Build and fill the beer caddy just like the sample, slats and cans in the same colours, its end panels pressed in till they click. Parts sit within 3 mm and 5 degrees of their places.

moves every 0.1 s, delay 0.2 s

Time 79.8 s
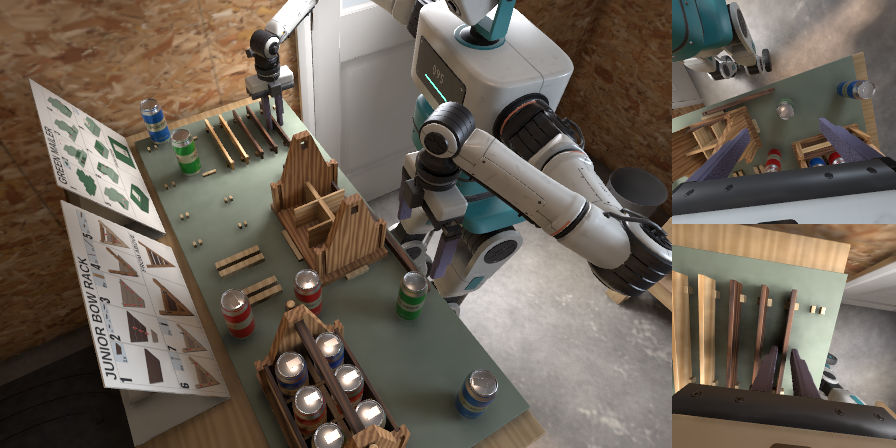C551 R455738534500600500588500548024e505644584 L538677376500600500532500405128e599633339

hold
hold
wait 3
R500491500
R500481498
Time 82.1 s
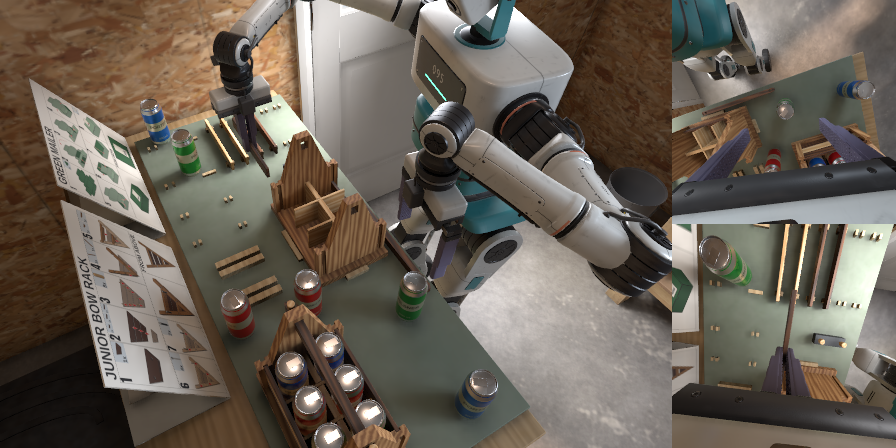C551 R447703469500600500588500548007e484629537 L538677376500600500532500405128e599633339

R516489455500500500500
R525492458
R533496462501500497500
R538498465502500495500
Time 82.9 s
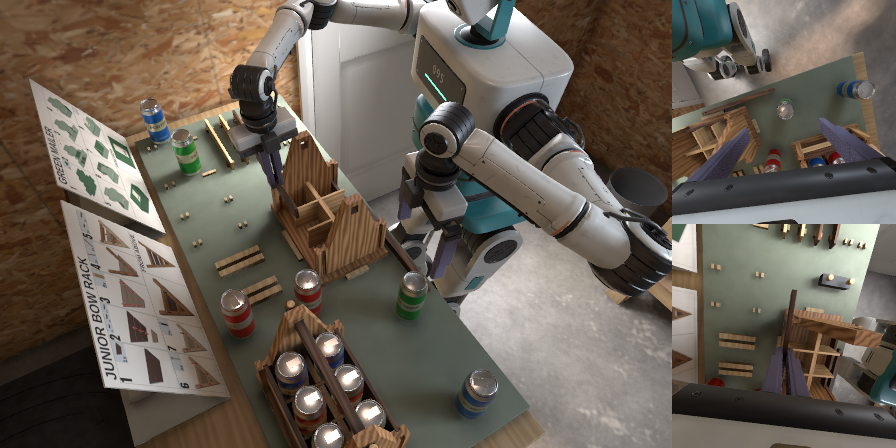C551 R469697433508600503587492548007e489628503 L538677376500600500532500405128e599633339

R517522487500500496500
R505521496500500498500
R500513500
hold
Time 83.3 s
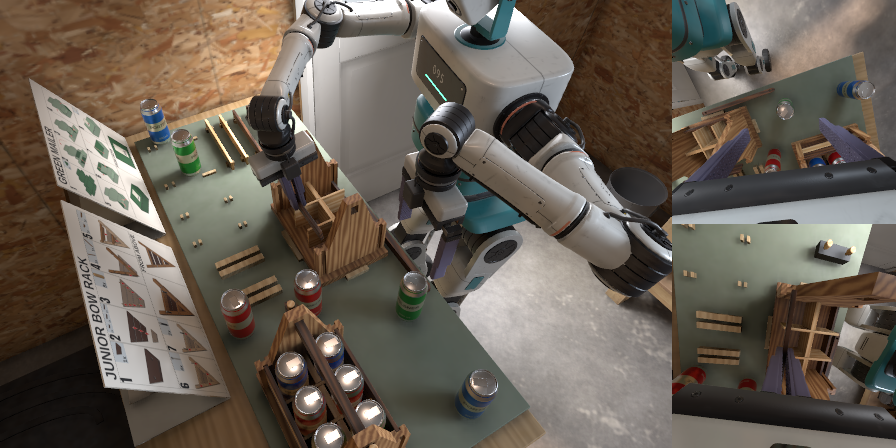C551 R480705425515599505586485549007e492633493 L538677376500600500532500405128e599633339

hold
hold
R500503500
R500506500
R500506500
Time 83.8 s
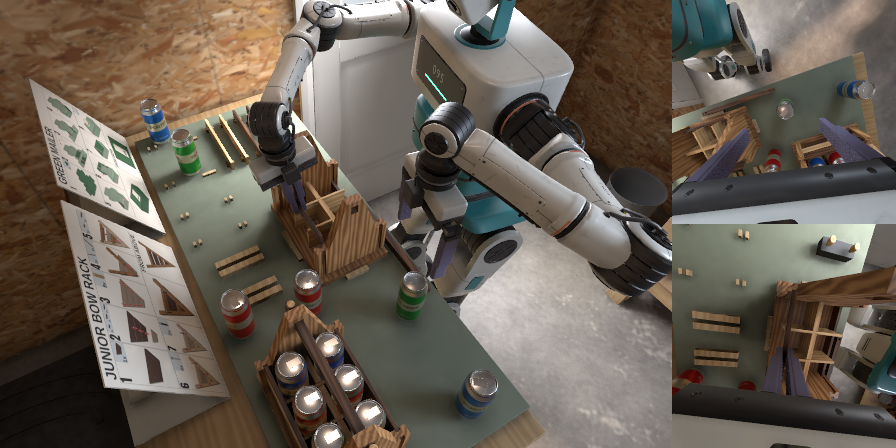C551 R480707425515599505586485549007e492635493 L538677376500600500532500405128e599633339

R500504499
R499503499500499500500
R498502499500498500500
R498502501
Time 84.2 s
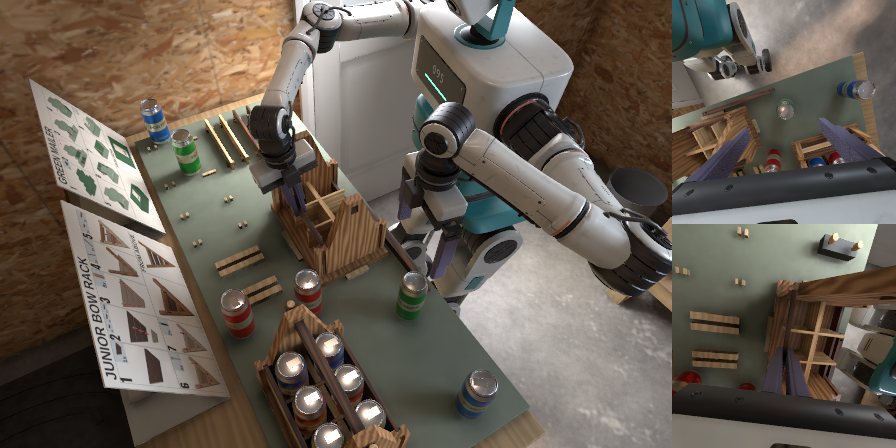C551 R480710424515599505586485549007e492636493 L538677376500600500532500405128e599633339

R498503502501500501500
R498502502501502502500
R498501500499503503500
R499502500498502506500
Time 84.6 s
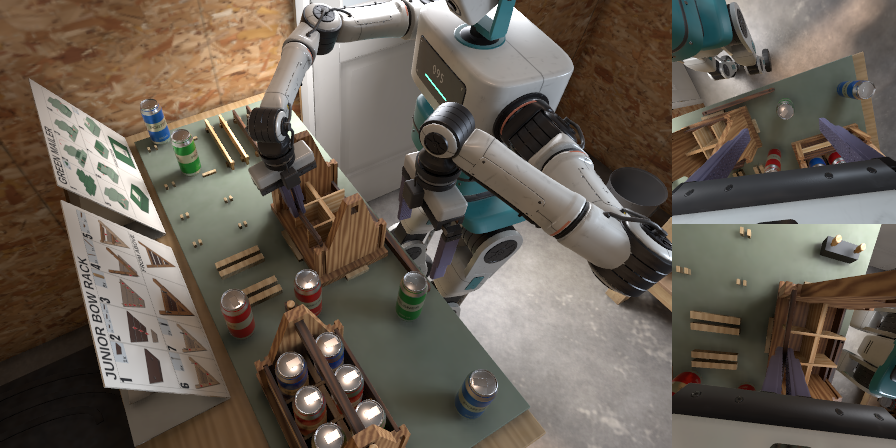C551 R479711425514599506585485550007e492637492 L538677376500600500532500405128e599633339

R501502500497500508500
R501502500496500508500e497488511
R501502500496500506500
hold
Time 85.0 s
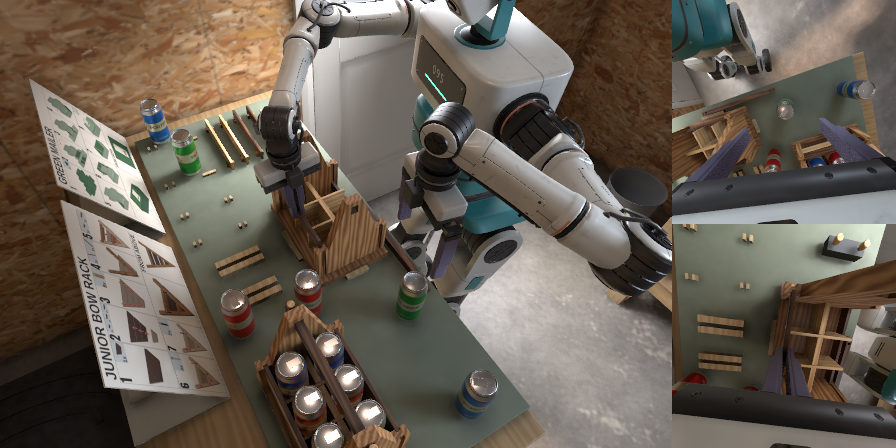C551 R479711425506600503587494548007e491634496 L538677376500600500532500405128e599633339

R501500500
hold
hold
hold
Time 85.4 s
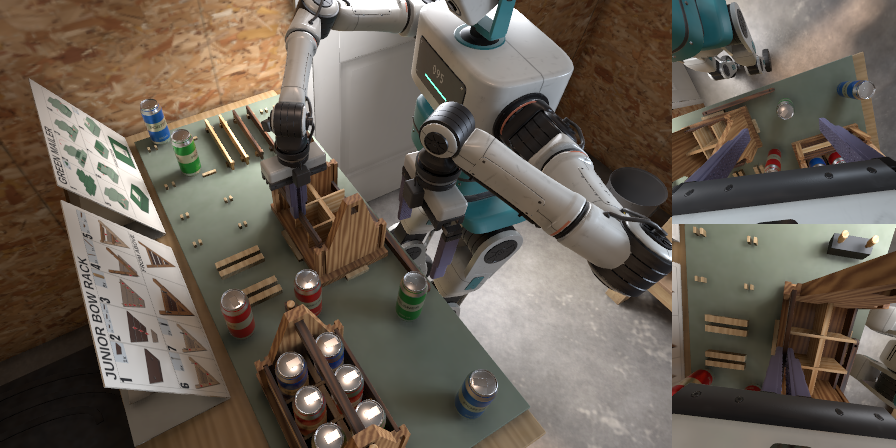C551 R479712425500600499588500548007e490631498 L538677376500600500532500405128e599633339

hold
R500513500
R500526500
R500531500
R500530500
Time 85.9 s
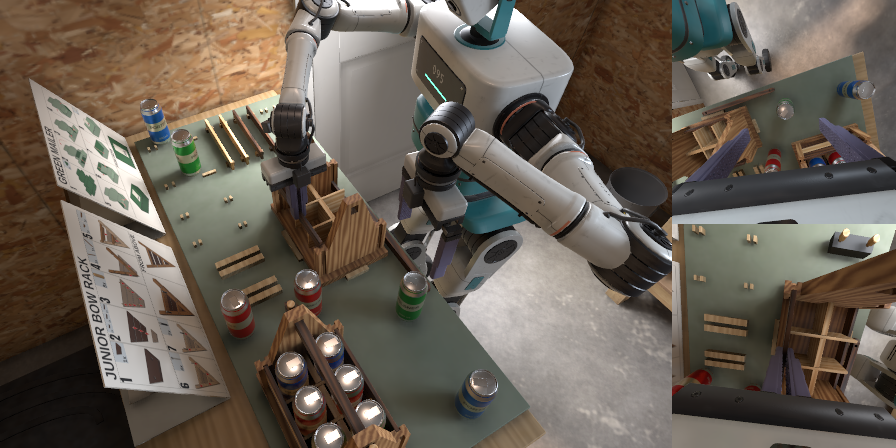C551 R479714425500600499588500548007e490632498 L538677376500600500532500405128e599633339

R500530500
R500528500
R500519500
R500509500
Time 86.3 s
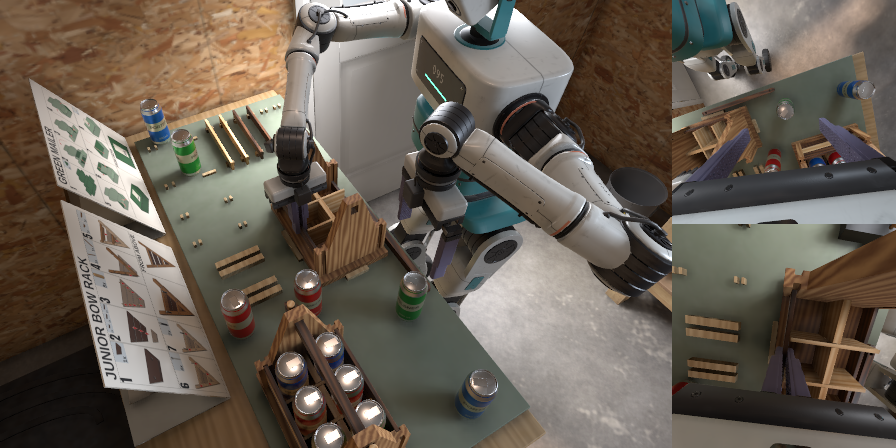C551 R479728425500600499588500548007e489640496 L538677376500600500532500405128e599633339

R500503500
R500501500
hold
hold
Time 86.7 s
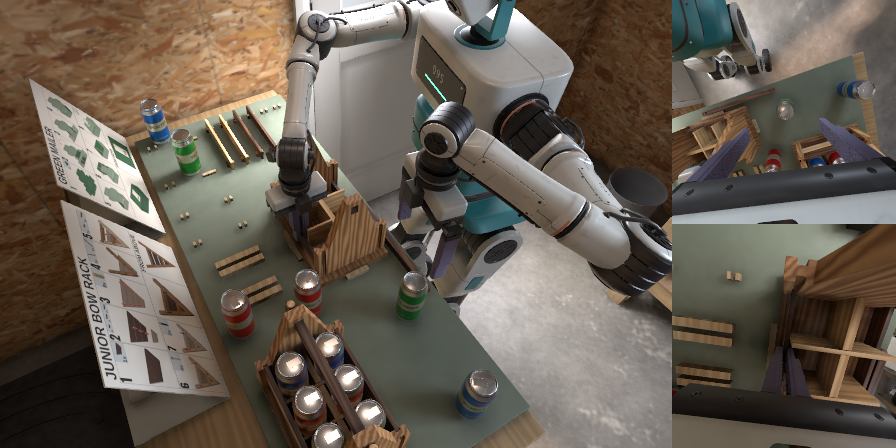C551 R479733425500600500588500548007e489643496 L538677376500600500532500405128e599633339

R500501500500500500517
hold
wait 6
R500488500
R500474500
